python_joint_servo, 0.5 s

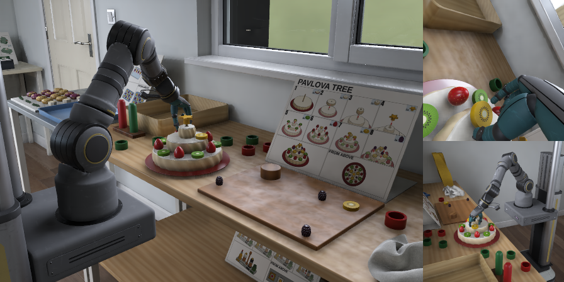R joints -10 34 32 91 -63 44 62, 534 252 109, 3 -17 -98, 99 17 0, 29, tips 12 10 105, 13 68 106, 6 36 62. Torso joints 468. Base. Camera -300 -832 515, 63 71 -32, 75 -67 -1
arm.servo_j([-0.180, 0.596, 0.557, 1.581, -1.108, 0.760, 1.084])
arm.gripper.move(0.029)
arm.move_thumb(0.012, 0.010, 0.105)
arm.move_index(0.013, 0.068, 0.106)
arm.move_middle(0.006, 0.036, 0.062)
torso.move(0.468)
base.move(0.000, 0.000, 0.000)

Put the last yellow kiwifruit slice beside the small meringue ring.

arm.servo_j([-0.050, 0.447, 0.668, 1.474, -0.909, 0.976, 0.932])
arm.gripper.move(0.032)
arm.move_thumb(0.012, 0.008, 0.105)
arm.move_index(0.013, 0.070, 0.106)
arm.move_middle(0.006, 0.036, 0.063)
